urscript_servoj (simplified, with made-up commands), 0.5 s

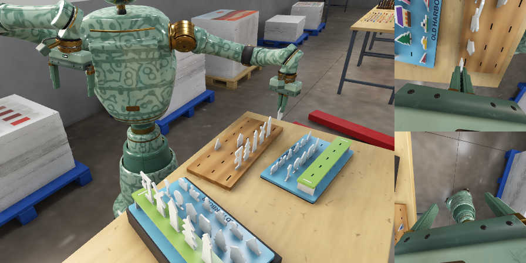R joints 124 24 -96 101 -112 122 -130, 438 -105 312, 2 -16 -99, -28 -95 15, 110. L joints -27 64 51 97 122 -135 -6, 281 620 131, -1 -2 -100, -69 -72 2, 3. Torso joints 319. Base. Camera 1254 264 627, -86 1 -52, 3 100 -3
right: servoj([2.1621, 0.4261, -1.6827, 1.7714, -1.9508, 2.1344, -2.2762])
right: rq_move(0)
left: servoj([-0.4709, 1.1166, 0.8955, 1.7004, 2.1209, -2.3596, -0.1123])
left: rq_move(248)
set_torso([0.319])
set_base([0.000, 0.000, 0.0000])

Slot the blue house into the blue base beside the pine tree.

left: servoj([-0.2516, 1.2473, 0.6387, 1.4487, 2.0169, -2.1904, -0.3416])
left: rq_move(255)
set_base([0.000, 0.000, 0.0001])
